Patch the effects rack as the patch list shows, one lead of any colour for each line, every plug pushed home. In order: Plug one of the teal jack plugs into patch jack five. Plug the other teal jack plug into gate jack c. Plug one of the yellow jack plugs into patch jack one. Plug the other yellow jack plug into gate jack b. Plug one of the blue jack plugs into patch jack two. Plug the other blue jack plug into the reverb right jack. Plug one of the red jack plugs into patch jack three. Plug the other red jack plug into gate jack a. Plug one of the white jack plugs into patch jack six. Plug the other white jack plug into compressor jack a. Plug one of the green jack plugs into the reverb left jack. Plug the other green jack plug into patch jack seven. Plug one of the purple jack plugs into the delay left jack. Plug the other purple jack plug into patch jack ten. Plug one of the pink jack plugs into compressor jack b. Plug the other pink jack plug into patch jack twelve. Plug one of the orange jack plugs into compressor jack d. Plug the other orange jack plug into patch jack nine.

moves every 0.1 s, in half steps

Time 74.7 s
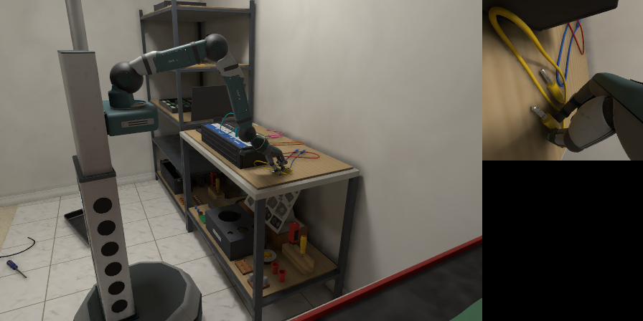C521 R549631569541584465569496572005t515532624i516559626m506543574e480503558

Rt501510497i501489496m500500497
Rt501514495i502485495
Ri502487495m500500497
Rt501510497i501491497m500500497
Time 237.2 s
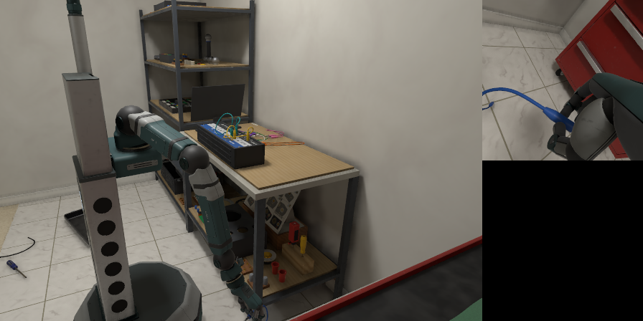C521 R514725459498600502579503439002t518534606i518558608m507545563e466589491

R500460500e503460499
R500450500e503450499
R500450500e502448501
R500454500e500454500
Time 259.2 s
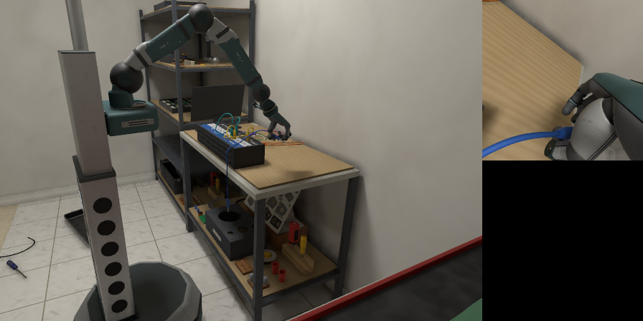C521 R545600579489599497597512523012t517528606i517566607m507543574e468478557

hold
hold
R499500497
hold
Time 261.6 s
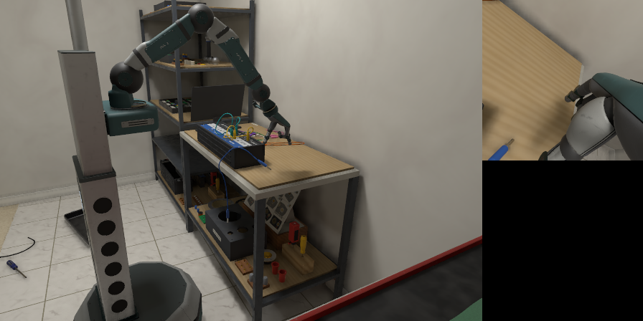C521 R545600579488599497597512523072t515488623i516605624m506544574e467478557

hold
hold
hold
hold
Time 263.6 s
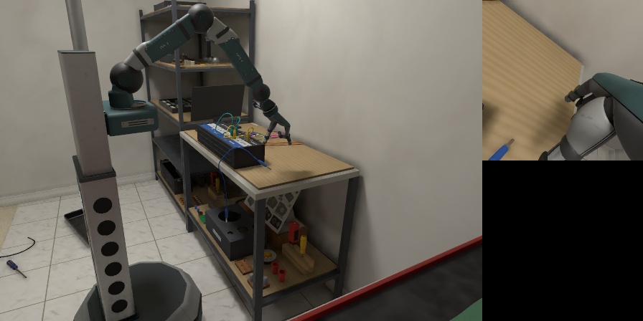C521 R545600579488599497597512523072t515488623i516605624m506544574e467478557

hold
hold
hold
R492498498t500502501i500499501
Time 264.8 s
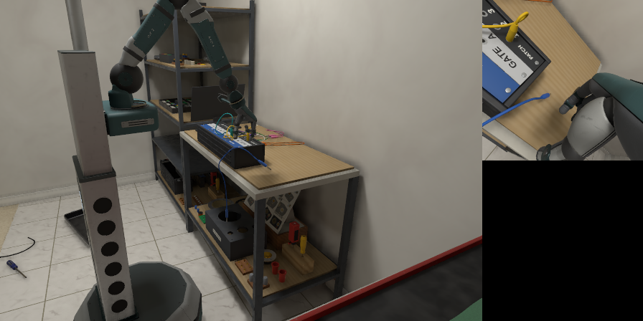C521 R505592570485597482588521542037t515508625i515576625m506544574e448459553

R383510485486468504500t500510500i500488500
R386540495485460501500t500511500i500495500
R399570507484452499500t500510500i500496500
R413592516484448497500t500510500i500498500
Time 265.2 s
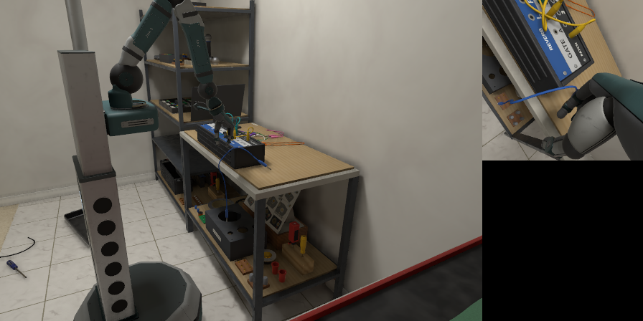C521 R483601568493595468572526564020t515521624i515568626m506544574e445457555

R428604521488450492500t500500499i500496499
R441608525492454487500t500504499i501492498m501500499
R457606528495460484500t500501500i500499500m500500501
R471606533500468479500t500507499i500496499m500499500
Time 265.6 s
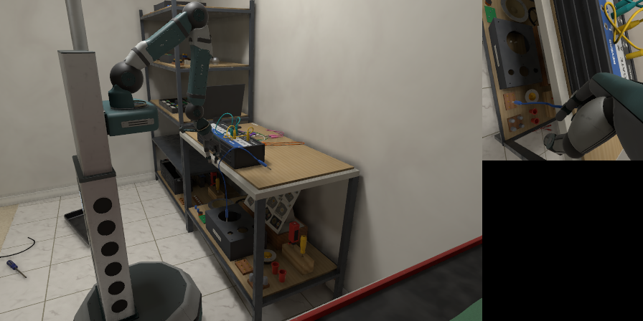C521 R474623573513592463552525582014t515525624i516563625m506544574e461475569

R486606536505476477500t501510498i501493498m500500497
R496608539510482474500t500501500i500501500m500500501
R500608538513484473500t500502500i500499500m500500499
R501606536513486473500t499497501i499505501m500500502
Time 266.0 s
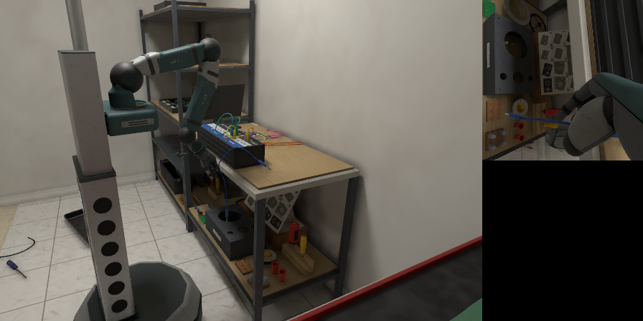C521 R473645580534590472544511589008t516529623i516561624m506544573e472506582

R503602537513486473500t500503500i500498500m500500499
R504600535512488475500t500498501i499505501m500500501
R503598528511490478500m500500501
R503594522509494484500
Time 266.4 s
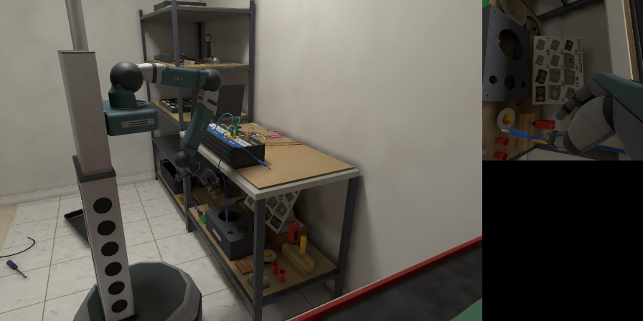C521 R475666586550585482537497593011t515528624i515565625m506544574e471536588

R502588513505496491500
R500578506
R499548504
R499518502
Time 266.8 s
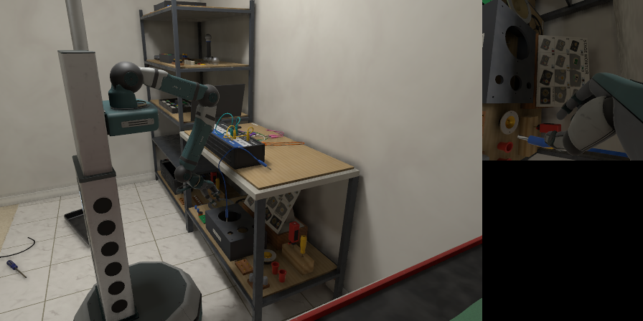C521 R475679588553583484536495593012t515528624i515566625m506544574e468552587

hold
hold
R517518493502506501500
R534536486503510499500
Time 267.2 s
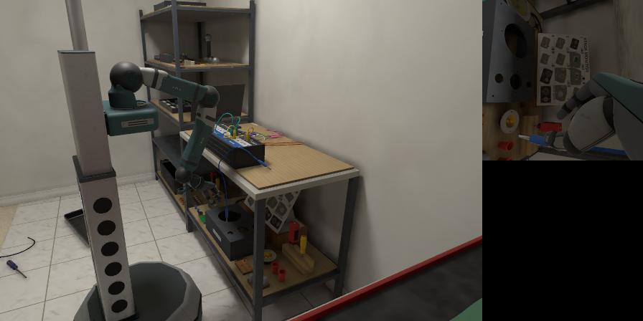C521 R477681587552584483539494592012t515528624i515566625m506544574e469553586

R542544482503512499500
R539538483501512498500
R537532484500510500500
R530528486500508500500
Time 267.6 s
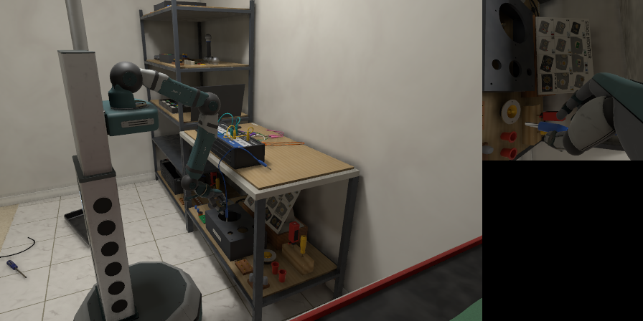C521 R484688584552583480545494589012t515528624i515566625m506544574e470559580

R520516492
R508506496500502500500
hold
hold
Rt500506500i500496500
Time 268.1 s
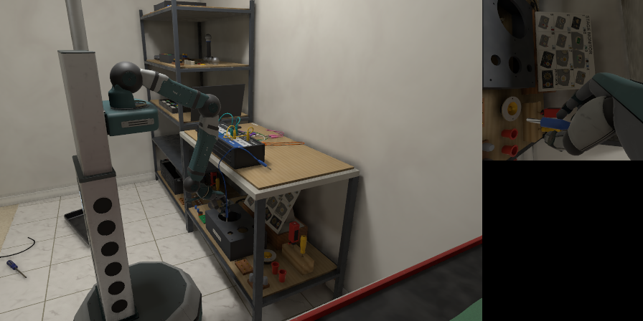C521 R486690583551583479547494588012t515528624i515566625m506544574e470561578

hold
Ri500496500
Rt500505500i501496500
Rt500504500i501496500
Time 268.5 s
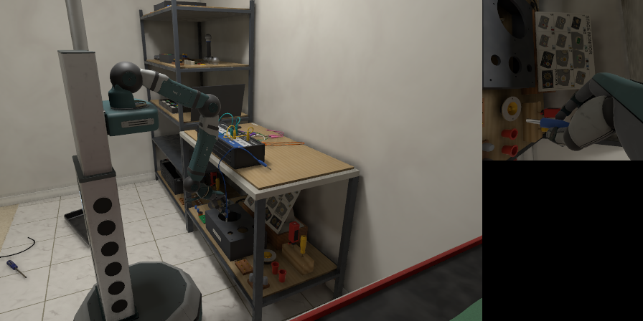C521 R486690583551583479547494588004t515534625i516561625m506544574e470561578

Rt499504500i500496500
Rt500504499i500496499
Rt501512495i502488495m500500498
Rt503520492i504480492m500500497
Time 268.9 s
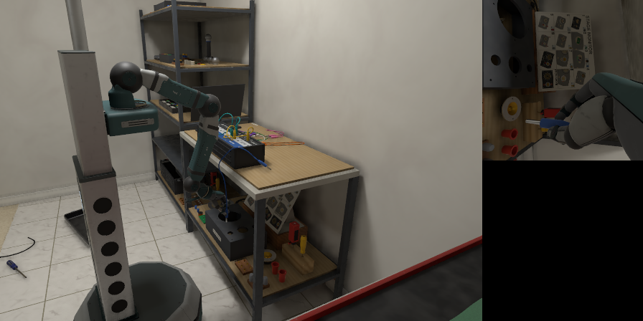C521 R486690583551583479547494588001t515536624i516559625m506544573e470561578

Rt503522491i504479491m500500497
Rm500500497
Ri501479491m500500497
Rm500500497
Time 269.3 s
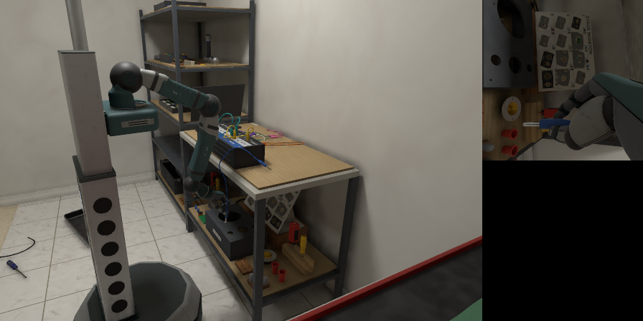C521 R486690583551583479547494588000t514537624i516559625m506544569e470561578

Rm500500497
hold
Rt504522491m500500497
hold
R494482500
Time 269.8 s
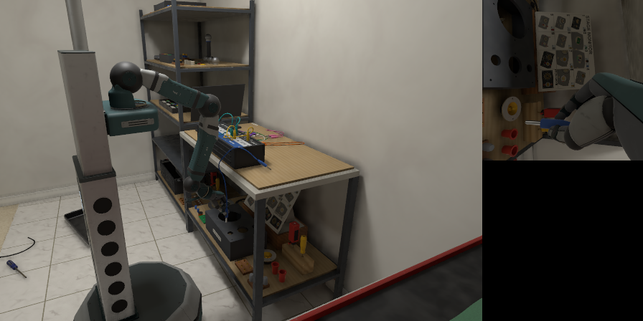C521 R486690583551583479547494588000t515536624i516559625m506544566e470561578

R484460497m500500497
R478442495500498500500
R475434494
R475424494499498502500
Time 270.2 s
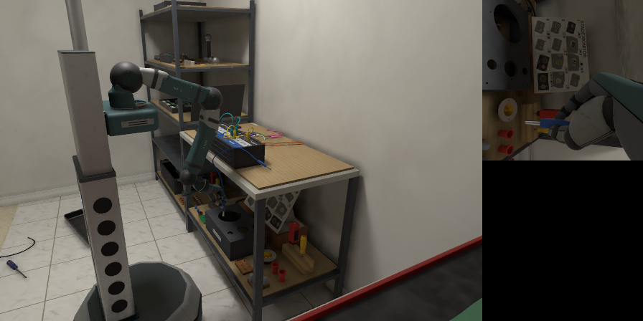C521 R482680582551584480546494589000t515537624i516559625m507544563e472553580

R477418495497498503500
R480412496494496506500
R485406495493496510500
R489400496489498515500
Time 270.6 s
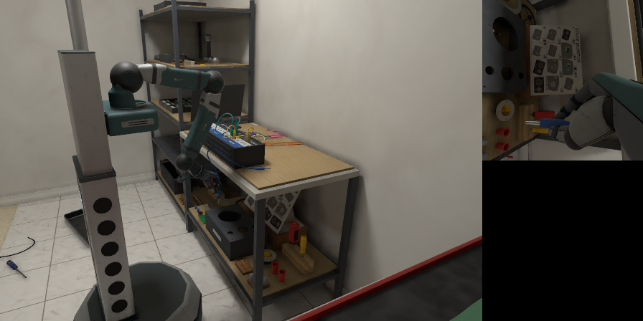C521 R478662581548585478544499590000t515537624i516559625m507544563e475535583

R493396496488498519500
R497392497486498523500
R497392497484498522500
R497390495486498523500
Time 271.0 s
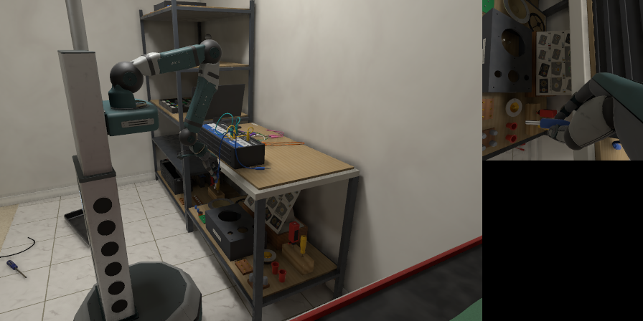C521 R476640580536589470541513590000t515537624i516559625m507544563e471504581

R500390494487500521500t505521491m500501500
R504390495488500519500
R506392494489502520500
R506394494490502518500
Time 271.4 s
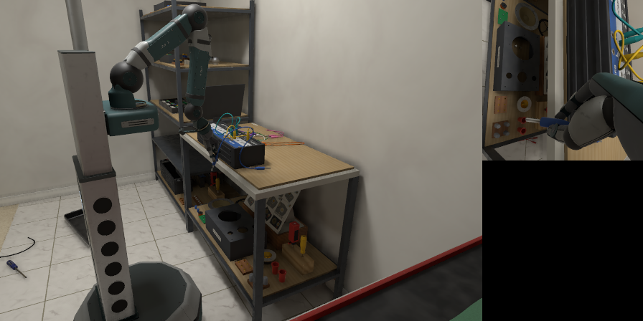C521 R475618579523590463539526588000t517537624i516559625m507545563e457474573

R509396492491504516500
R509398492491504516500
R511400493491504516500t501520492
R508398494491502516500
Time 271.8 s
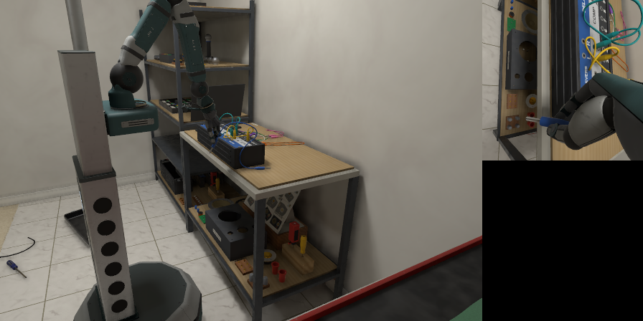C521 R476597577513589457537536586000t518537624i516559625m507545563e438455561

R504394493493502515500
R499390491493502515500
R495386490494502513500
R491386489494502511500
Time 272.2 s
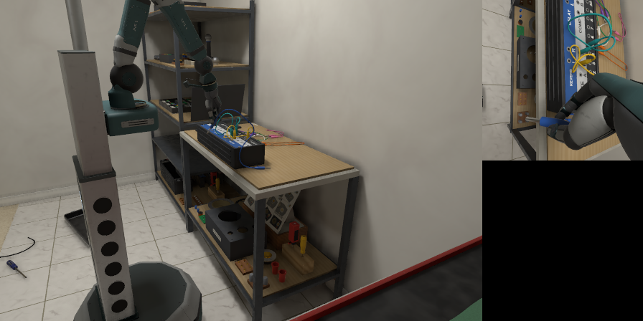C521 R475575576504588453534543583000t517537624i516559625m507545563e419446550

R489386490494502511500
R487388489494500511500
R486388491495500509500
R483390494496498507500
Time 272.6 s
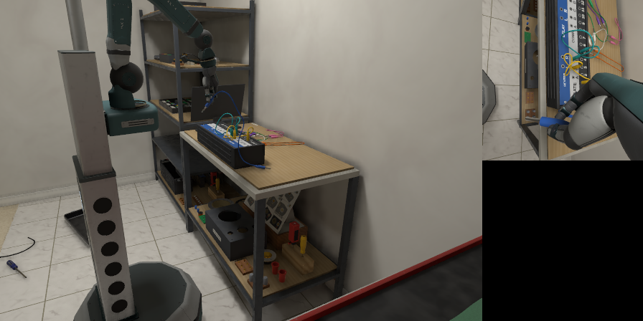C521 R471552574498586450531548582000t517537624i516559625m507545563e401443541

R479394501496496505500
R477444526501488498500
R478508554508480488500
R491560567512478481500
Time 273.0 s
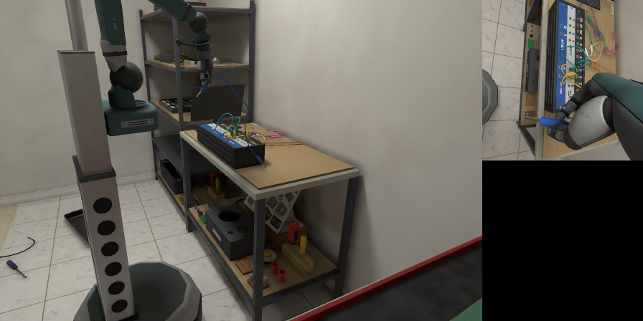C521 R467541578504587451525547585000t517537624i516559625m507545563e393444536

R510578568516482478500
R529584566516488478500
R542584564517492478500
R553578563518496476500t500520492
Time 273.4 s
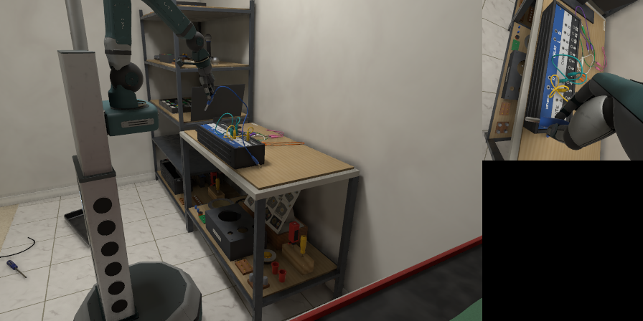C521 R472557591521589461523534591000t517537624i516559625m507545563e403443543

R560570563521496475500
R565558567521498475500
R570548569521498473500
R573540568521498473500
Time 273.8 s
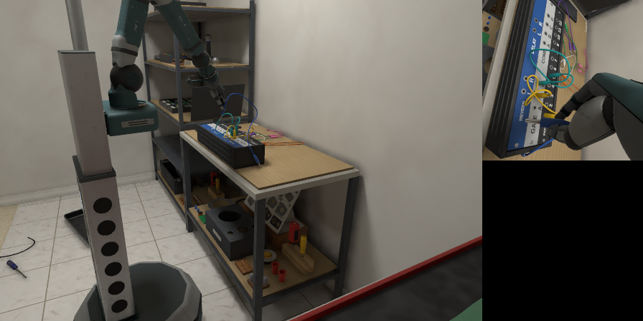C521 R486569604537589473526518595000t516537624i516559625m507545563e419447556

R572534563521498473500
R570532563521500475500
R569534560521500475500
R559544551517500480500
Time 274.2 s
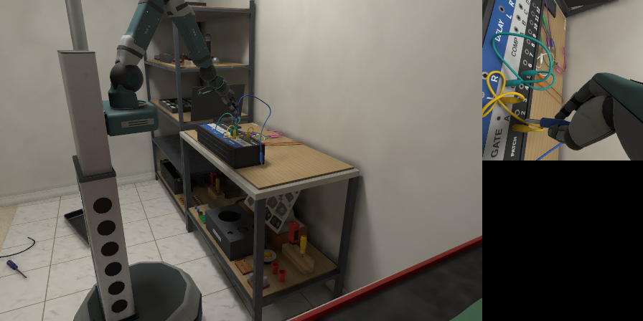C521 R500576617551585485527501596000t515537624i516559625m507545563e433454567

R547556538511500485500
R532564525507500490500
R518566514
R508548507
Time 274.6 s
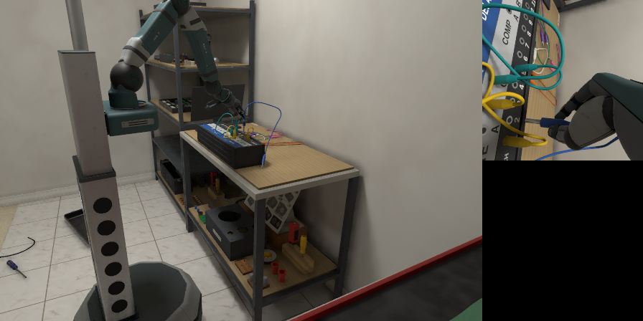C521 R508588623557581490527494596000t515537624i516559625m507545563e444464576

R503522503
R500504500
hold
hold
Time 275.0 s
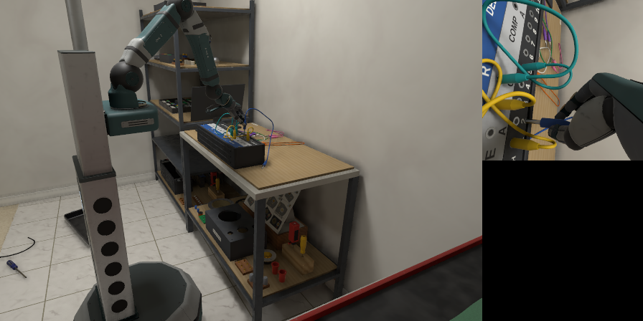C521 R508591623557581490527493596000t515537624i516559625m507545563e446467578

hold
hold
hold
hold
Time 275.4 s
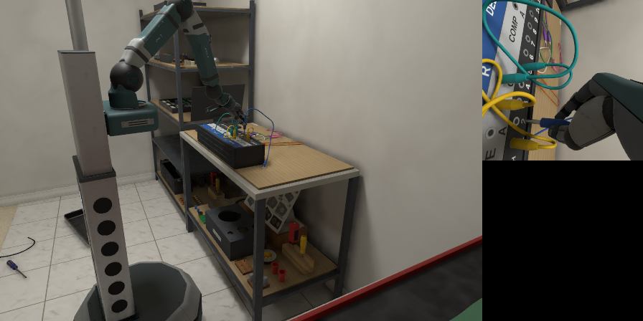C521 R508591623557581490527493596000t515537624i516559625m507545563e446467578

hold
R500508500499498496500
R498514499501496492500
R498520499501496490500
R499518497501496490500
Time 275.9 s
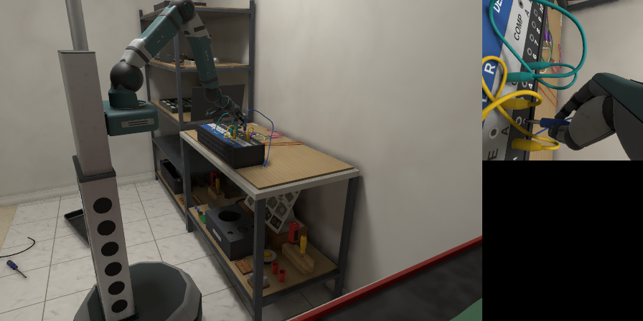C521 R508593623561579491524492597000t515537624i516559625m507545563e448469579

R499518497
R498516499
R500516500
R500514500t503519492i504478490
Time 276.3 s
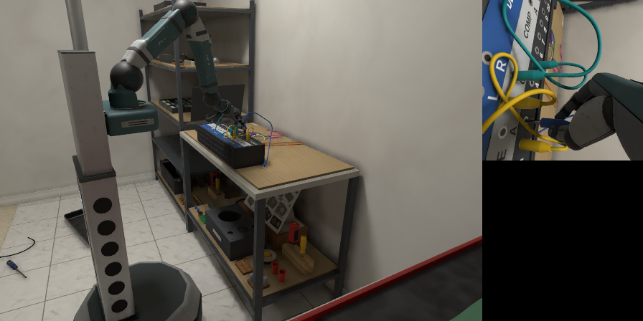C521 R508596623563577492523491597000t515537624i516559625m507545563e450472581

hold
hold
hold
hold
R500502500t503525490i505474488
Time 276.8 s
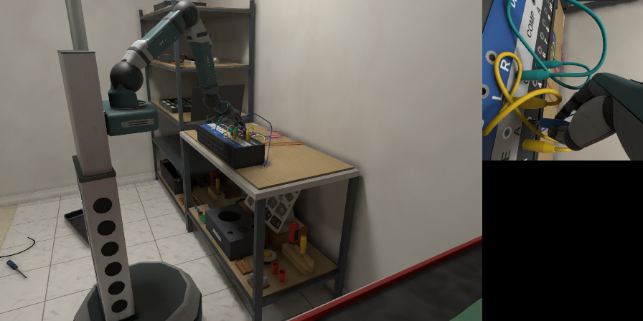C521 R508597623563577492523491597000t516536624i516559625m507545563e451473582

R500504500t505538479i508463477
R500506500t506540477i509461474
R500508500t506540477i509460474
R501512498
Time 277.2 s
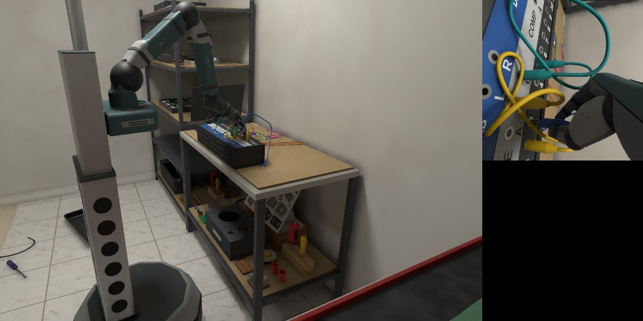C521 R508598623563577492523491597000t515537623i516559625m507545563e451474582

R501516498
R501520498
R501522498t507541475
R501518498
